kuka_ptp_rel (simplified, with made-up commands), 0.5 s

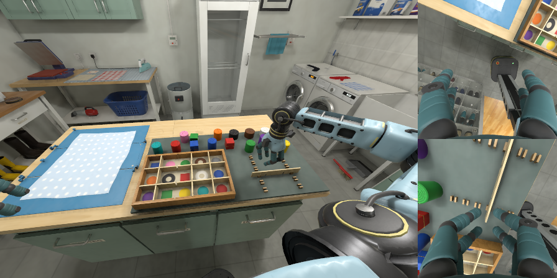R joints 53 97 -58 116 -88 84 24, 367 -433 127, 0 0 -100, -100 7 0, 19, tips 19 -17 132, 19 17 131, -19 17 131, -19 -17 131. L joints 134 67 -103 112 -63 109 -43, 383 285 339, 0 0 -100, 0 -100 0, 112, tips 19 66 131, 19 -66 131, -19 -66 131, -19 66 131. Torso joints 734. Base. Head -26 41. Camera 128 -38 582, 67 -34 -66, -45 -90 0

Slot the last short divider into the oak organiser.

R: PTP_REL {A1 -3.03, A2 4.78, A3 -5.22, A4 -3.20, A5 1.06, A6 -8.68, A7 1.31}
R: GRIP(18.8)
L: PTP_REL {A1 -0.05, A2 -0.04, A3 -0.03, A4 -0.09, A5 -0.04, A6 -0.03, A7 -0.06}
